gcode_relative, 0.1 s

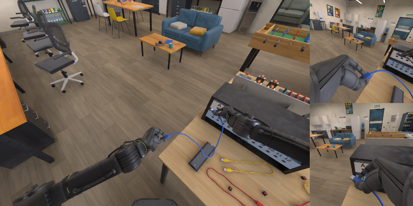R 521 -323 233, 52 43 -74, 64 -77 0, 4, tips 13 27 104, 13 50 105, 6 38 52, -9 35 47, -18 35 43. L 381 -41 231, 13 -75 -64, -98 -17 0, 3, tips 15 -27 104, 15 -49 105, 5 -38 53, -9 -36 47, -18 -35 43. Base. Head 0 48. Camera 131 -3 741, 67 0 -75, 0 -100 0

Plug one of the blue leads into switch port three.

T1 G91 G1 X-0.4 Y-0.5 Z0.0 A0.0 B0.0 C0.0 S0.0
T2 G91 G1 X-0.4 Y-0.5 Z0.1 A0.0 B0.0 C0.0 S0.0
M100 (base) 3.9 8.0 -1.0
